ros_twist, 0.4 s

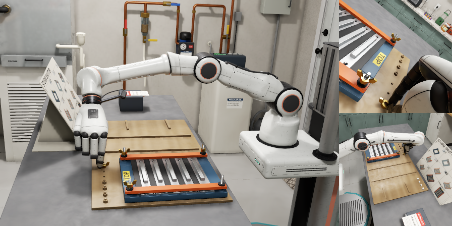R 783 156 31, 0 7 -100, 0 100 7, 0, tips 21 57 177, 24 77 178, 9 62 97, -14 58 86, -30 57 78. Base. Camera 796 1361 645, -19 -92 -34, -98 18 5

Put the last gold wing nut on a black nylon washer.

twist: {linear: {x: -0.052, y: 0.073, z: 0.068}, angular: {x: 0.00, y: 0.00, z: 0.00}}
gripper: {position: 0.000}
thumb: {thumb_x: 0.000, thumb_y: 0.000, thumb_z: 0.000}
index: {index_x: 0.000, index_y: 0.000, index_z: 0.000}
middle: {middle_x: 0.000, middle_y: 0.000, middle_z: -0.013}
ring: {ring_x: 0.001, ring_y: 0.002, ring_z: -0.010}
little: {little_x: -0.003, little_y: 0.004, little_z: -0.010}
cmd_vel: {linear: {x: 0.000, y: 0.000}, angular: {z: 0.000}}
